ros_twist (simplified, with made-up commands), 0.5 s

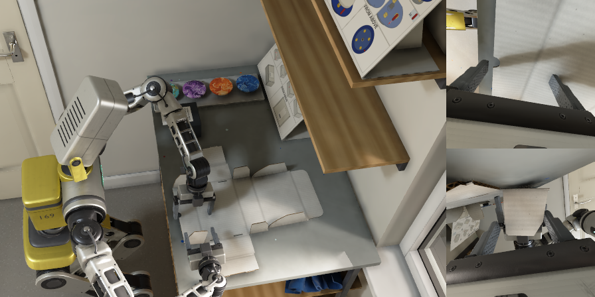R 385 -182 860, -1 97 -22, -100 -2 0, 77. L 382 -77 824, -13 -18 -98, 99 2 -14, 108. Base. Camera 197 -1030 2433, 17 59 -79, 97 -23 4

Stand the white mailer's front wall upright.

right_twist: {linear: {x: 0.075, y: -0.002, z: 0.038}, angular: {x: 0.24, y: 0.00, z: 0.00}}
right_gripper: {position: 0.076}
left_twist: {linear: {x: 0.000, y: 0.000, z: 0.000}, angular: {x: 0.00, y: 0.00, z: 0.00}}
left_gripper: {position: 0.110}
cmd_vel: {linear: {x: 0.000, y: 0.000}, angular: {z: 0.000}}
